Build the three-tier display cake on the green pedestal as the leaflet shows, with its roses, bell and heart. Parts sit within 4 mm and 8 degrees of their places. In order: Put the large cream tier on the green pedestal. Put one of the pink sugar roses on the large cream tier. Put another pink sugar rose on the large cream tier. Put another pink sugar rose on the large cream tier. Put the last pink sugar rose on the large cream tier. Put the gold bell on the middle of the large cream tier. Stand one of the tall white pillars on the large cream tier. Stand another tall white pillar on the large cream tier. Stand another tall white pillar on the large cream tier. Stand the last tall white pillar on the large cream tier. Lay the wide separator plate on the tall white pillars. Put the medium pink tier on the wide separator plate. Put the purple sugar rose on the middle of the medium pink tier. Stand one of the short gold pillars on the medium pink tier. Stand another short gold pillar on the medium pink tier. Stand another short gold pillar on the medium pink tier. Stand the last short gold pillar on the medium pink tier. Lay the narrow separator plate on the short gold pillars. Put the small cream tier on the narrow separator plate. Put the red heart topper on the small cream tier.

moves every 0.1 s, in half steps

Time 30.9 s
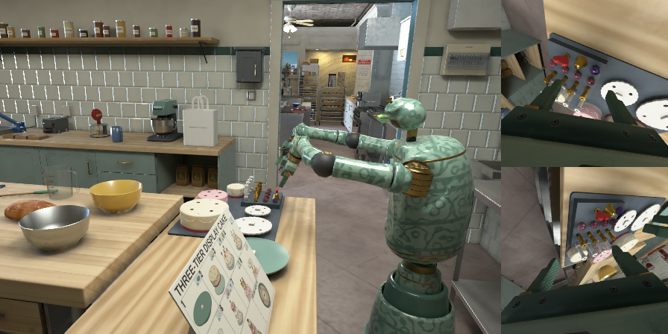C515 R539620702447574459527469409098e641589720 L537628652464587534484530406083e569584562

R503502500 L484516574512494511497
R501502498 L489510553509496509500
R502500497 L493506534
R502500497 L495502521503498502500
L496500512503498502500
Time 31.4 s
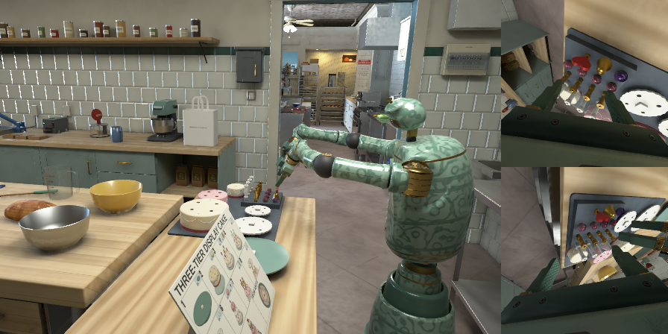C515 R540621702447574459527469409098e642589720 L534631666459583538486535407080e573588575

R501500498
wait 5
L503498500
hold
hold
L501498498
hold
hold
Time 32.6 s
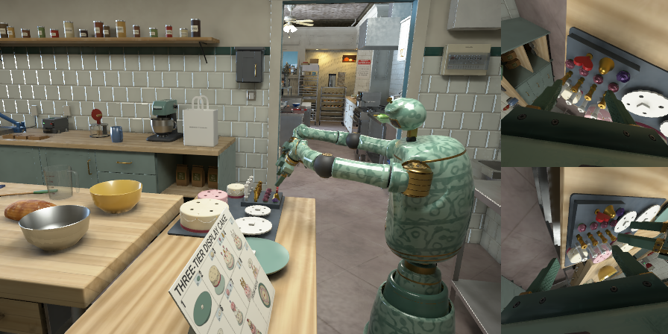C515 R540621702447574459527469409098e642589720 L534631666458582538486535408080e573588575

hold
B502501502
B504502504
R500500500500498500500 B505502506
B507503508
